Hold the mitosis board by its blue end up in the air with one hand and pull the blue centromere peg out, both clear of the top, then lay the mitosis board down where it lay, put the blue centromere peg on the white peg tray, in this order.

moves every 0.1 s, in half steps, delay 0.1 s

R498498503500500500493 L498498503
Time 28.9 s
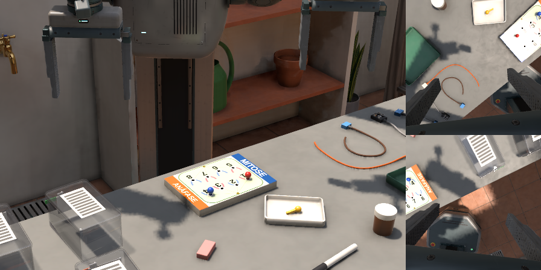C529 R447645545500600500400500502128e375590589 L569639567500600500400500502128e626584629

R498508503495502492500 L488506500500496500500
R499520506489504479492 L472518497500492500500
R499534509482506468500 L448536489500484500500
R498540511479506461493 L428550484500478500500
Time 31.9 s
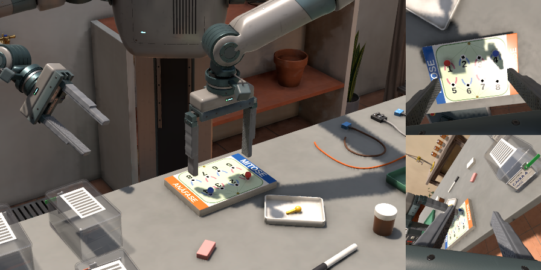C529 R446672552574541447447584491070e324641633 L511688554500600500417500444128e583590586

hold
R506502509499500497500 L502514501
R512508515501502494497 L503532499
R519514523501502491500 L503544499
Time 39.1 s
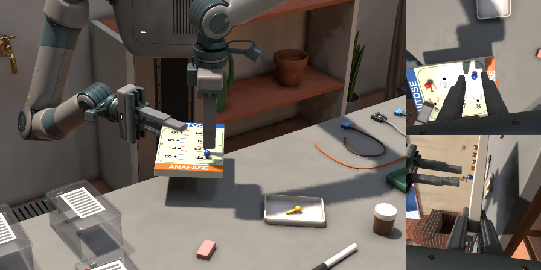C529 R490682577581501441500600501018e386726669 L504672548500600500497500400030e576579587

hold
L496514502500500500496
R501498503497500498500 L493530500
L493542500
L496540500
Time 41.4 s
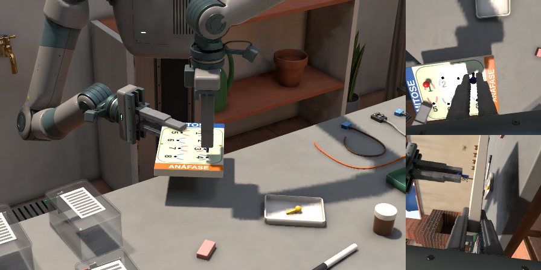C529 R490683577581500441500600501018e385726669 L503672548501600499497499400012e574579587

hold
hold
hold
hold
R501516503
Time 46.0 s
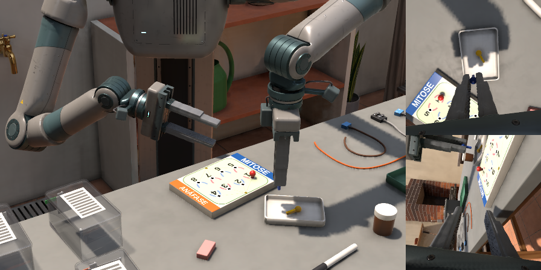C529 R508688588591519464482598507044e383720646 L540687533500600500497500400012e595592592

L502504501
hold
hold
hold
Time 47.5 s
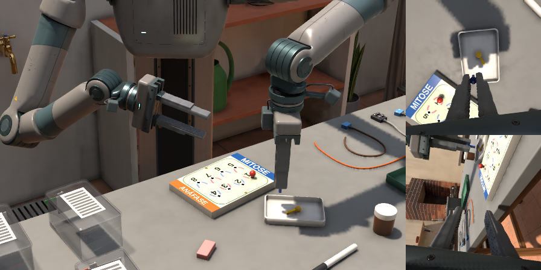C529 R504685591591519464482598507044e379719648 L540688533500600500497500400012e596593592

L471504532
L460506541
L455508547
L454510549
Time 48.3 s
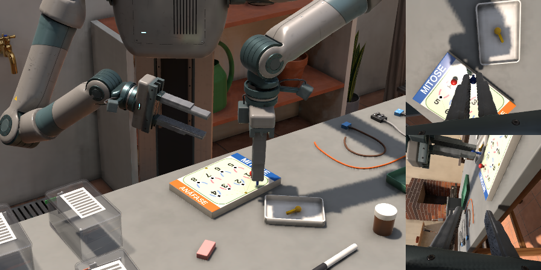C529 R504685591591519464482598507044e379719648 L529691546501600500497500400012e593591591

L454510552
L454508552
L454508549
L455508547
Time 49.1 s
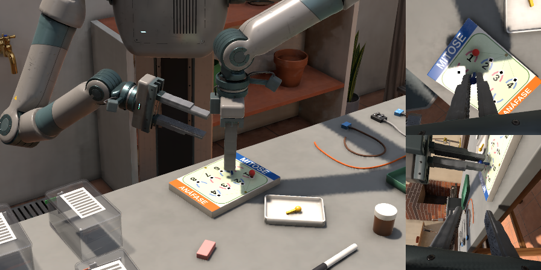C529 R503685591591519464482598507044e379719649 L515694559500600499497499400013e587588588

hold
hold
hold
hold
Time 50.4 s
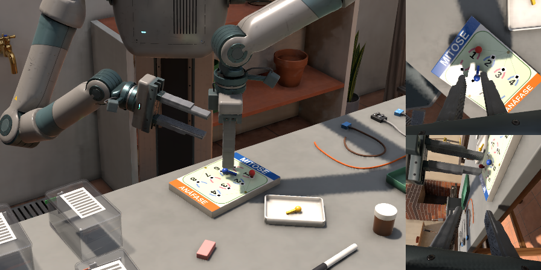C529 R504685591591519464482598507044e379719649 L515690561500600500497500400028e587586589

L499420502
L499450502
hold
hold
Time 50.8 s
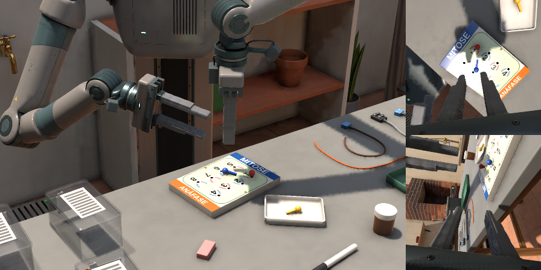C529 R504685591591519464482598507044e379719648 L515676561500600500497500400028e588579593

L501496503
hold
hold
L498522499500506500503
L495546497500510500506
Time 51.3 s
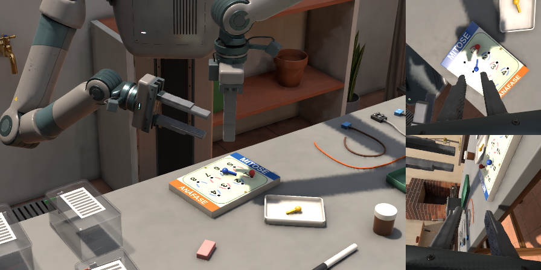C529 R504685591591519464482598507044e379719648 L515675561500600500497500400028e588579593

L493570496500514500500
L493576493500516500500e486542470
L493574496499516502500e483538473
L495568497497512501500e487540476
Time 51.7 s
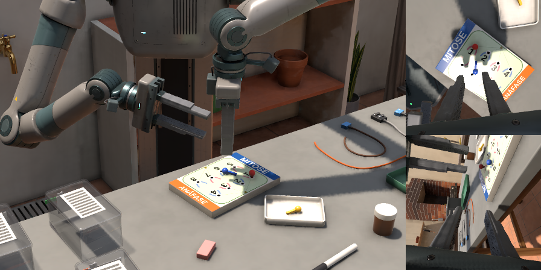C529 R504685591591519464482598507044e379719648 L514684560500600501491501400034e586584590

L497560498497508501500e489536479
L497550501500504500503
L499532502
hold
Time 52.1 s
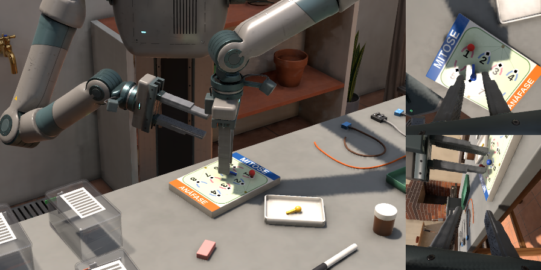C529 R504685591591519464482598507044e379719649 L513695559500600500485500401036e584590586

hold
L499500502500500500463
hold
hold
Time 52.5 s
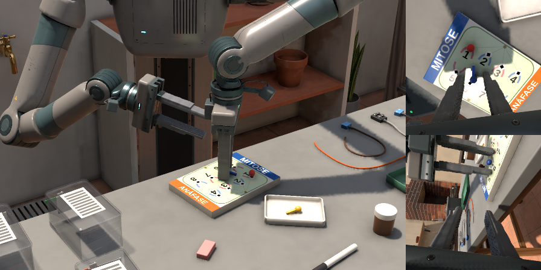C529 R504685591591519464482598507044e379719649 L513697559500600501485501401037e584591586

hold
L500492500
L502470501
L501444503
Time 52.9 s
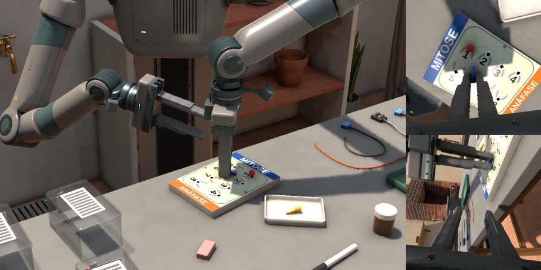C529 R504685591591519464482598507044e379719649 L513697559500600501485501401012e584591586

L501430503
L498430503
L499450502
L499474502500500500500
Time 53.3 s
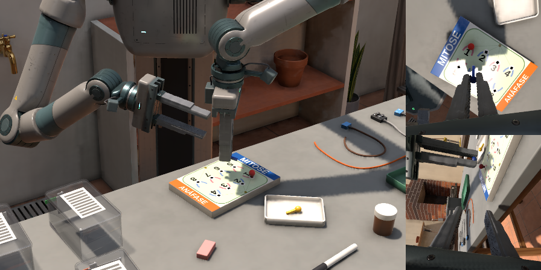C529 R504685591591519464482598507044e379719649 L513687559500600501485501401012e586587588

hold
hold
hold
L517498484
L535500465e513506506
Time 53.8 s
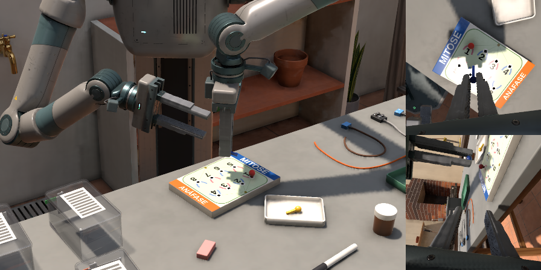C529 R504685591591519464482598507044e379719649 L513685559500600501485501401012e586585589

L559502442
L574504426
L585504416
L588506411
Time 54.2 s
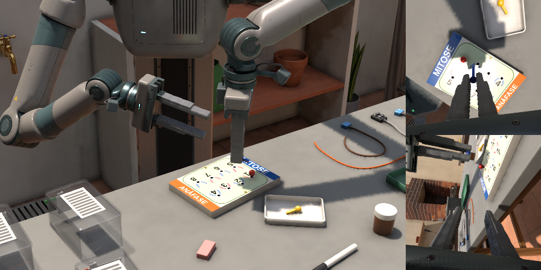C529 R504685591591519464482598507044e379719648 L521685551500600501485501401012e590587590

L586510414
L579518422
L560534441
L538550460e498534487
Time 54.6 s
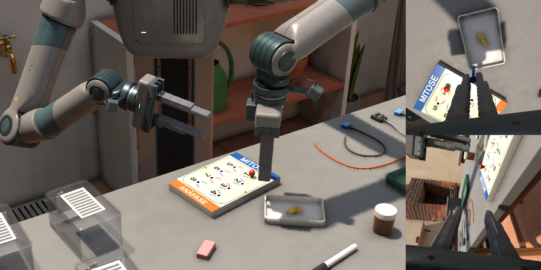C529 R504685591591519464482598507044e379719648 L534687536499600501485501401012e594593591

L519558481
L507556493
L501546498
L499534502498500499510
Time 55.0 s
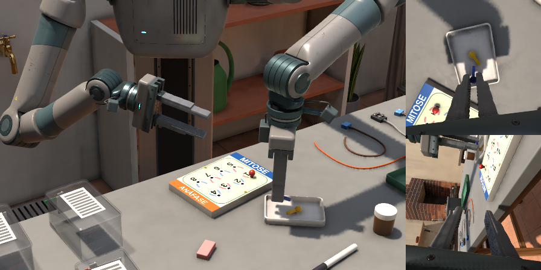C529 R504685591591519464482598507044e379719649 L539696531500600501485501401012e594598589

L499518502
hold
hold
hold
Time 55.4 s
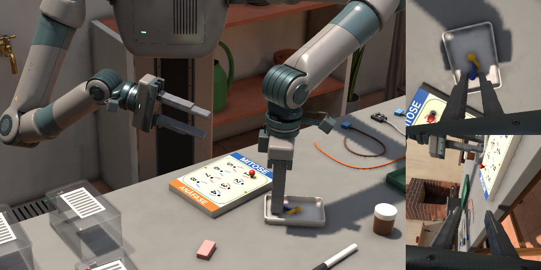C529 R504685591591519464482598507044e379719649 L539700531500600500485500401022e594600588

hold
L499474502
L499444502
L499412502
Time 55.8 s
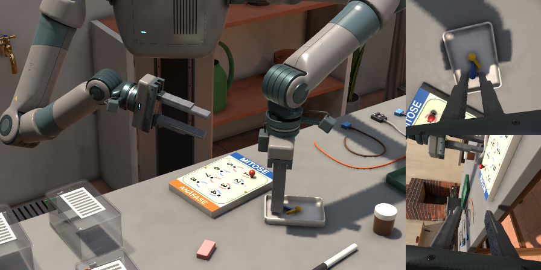C529 R504685591591519464482598507044e379719649 L539699531500600500485500401022e594600588

L499396502e501452517
L498402503e498452515
L499420502e495462511
L498450503e496478507
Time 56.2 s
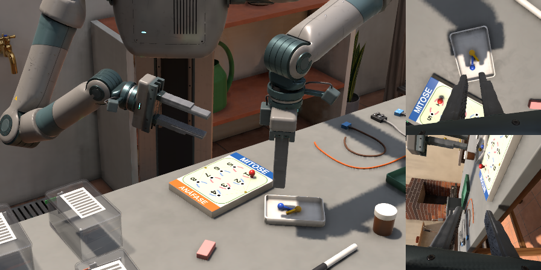C529 R504685591591519464482598507044e379719649 L539683531500600500485500401022e595593591

Le496490502
hold
hold
L501498503
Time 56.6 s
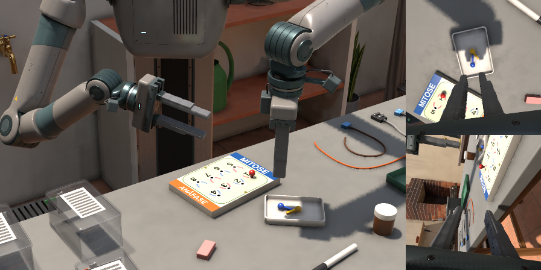C529 R504685591591519464482598507044e379719648 L539679531500600500485500401022e595590592

hold
hold
hold
hold
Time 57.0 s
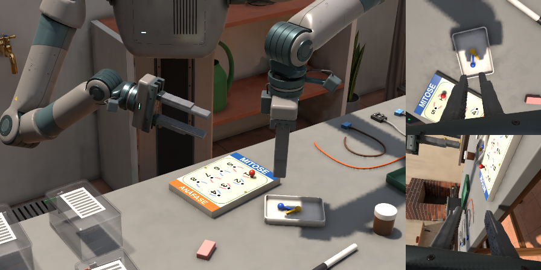C529 R504685591591519464482598507044e379719648 L539679531500600500485500401022e595590592

hold
hold
hold
hold
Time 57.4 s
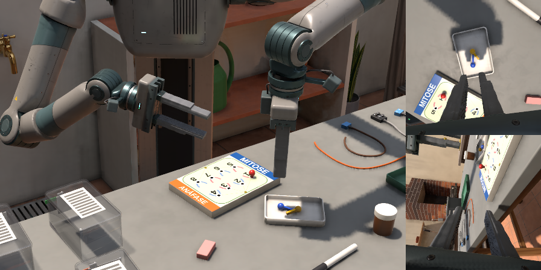C529 R504685591591519464482598507044e379719648 L539679531500600500485500401022e595590592

done
